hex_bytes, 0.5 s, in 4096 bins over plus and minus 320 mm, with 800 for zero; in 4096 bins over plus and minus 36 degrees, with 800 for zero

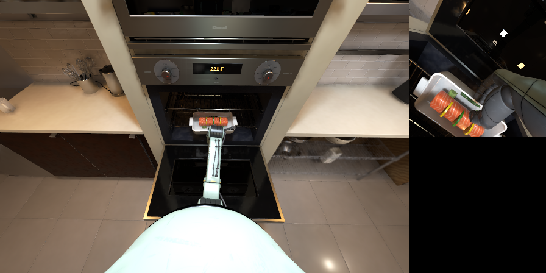R 60 729 668, -7 28 96, 2 96 -28, 30, tips 19 32 149, 27 81 150, 5 81 149, -17 81 145. Base. Head 0 50. Camera 1724, 0 77 64, 100 0 0

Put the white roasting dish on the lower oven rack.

825798967800800800BE18008008008067FE800800800800800800800800800800800800
